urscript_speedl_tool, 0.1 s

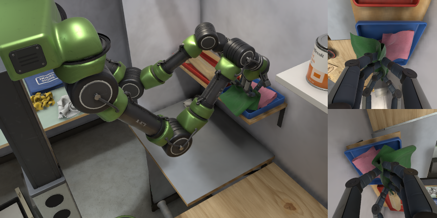R 282 707 922, 8 97 23, -93 16 -33, 0, tips 0 -9 144, 12 8 146, -12 7 148. L 245 707 986, 32 93 -17, 87 -22 44, 0, tips 0 6 145, 12 -11 146, -12 -7 148. Base. Camera 1997, -4 64 77, 100 7 0

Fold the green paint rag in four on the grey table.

speedl(in_tool([-0.007, -0.041, 0.029, -0.04, -0.02, 0.00]), a=5) # right
rq_move(255) # right
set_thumb([0.000, 0.000, 0.000]) # right
set_index([0.000, 0.000, 0.000]) # right
set_middle([0.000, 0.000, 0.000]) # right
speedl(in_tool([0.008, 0.039, 0.027, 0.04, 0.01, -0.01]), a=5) # left
rq_move(255) # left
set_thumb([0.000, 0.000, 0.000]) # left
set_index([0.000, 0.000, 0.000]) # left
set_middle([0.000, 0.000, 0.000]) # left
set_base([0.000, 0.000, 0.00])
